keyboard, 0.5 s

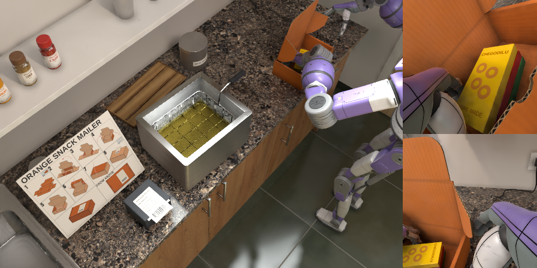R 551 1185 1340, -40 80 -45, -75 0 67, 88, tips 15 -5 124, 21 97 126, 4 98 125, -13 99 122. L 398 1307 1194, -8 100 -3, 48 1 -88, 75, tips 13 0 124, 19 -92 125, 4 -87 125, -12 -93 122. Base. Camera 2234, 0 83 55, 100 1 0

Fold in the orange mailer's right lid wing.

R> a22 f1 s36 i2 e2 j3 x1 L> x13 thumb -1 13 0 index 0 -7 0 middle 0 -3 0
